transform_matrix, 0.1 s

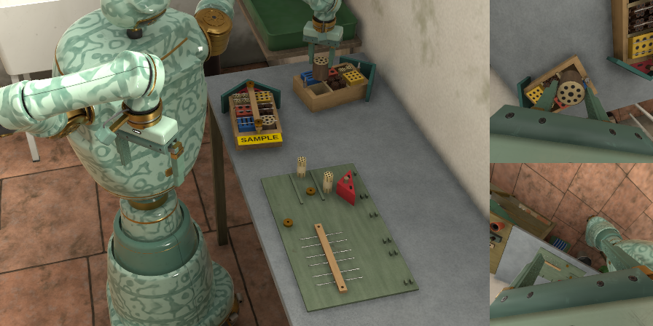R 440 -261 456, -1 0 -100, -96 -26 1, 110. L 170 592 168, 0 0 -100, -92 -39 0, 50. Base. Camera 1196 -760 1262, -53 52 -67, 71 70 -2
right matrix: 0.265 -0.964 -0.006 0.440 -0.964 -0.265 0.003 -0.261 -0.004 0.005 -1.000 0.456; gripper: 0.110
left matrix: 0.395 -0.919 0.000 0.170 -0.919 -0.395 -0.002 0.592 0.002 0.001 -1.000 0.168; gripper: 0.050
base: 0.000 0.000 0.000

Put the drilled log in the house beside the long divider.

right matrix: 0.265 -0.964 -0.006 0.440 -0.964 -0.265 0.002 -0.261 -0.004 0.006 -1.000 0.456
left matrix: 0.392 -0.920 -0.004 0.166 -0.920 -0.392 0.002 0.598 -0.004 0.003 -1.000 0.147; gripper: 0.044
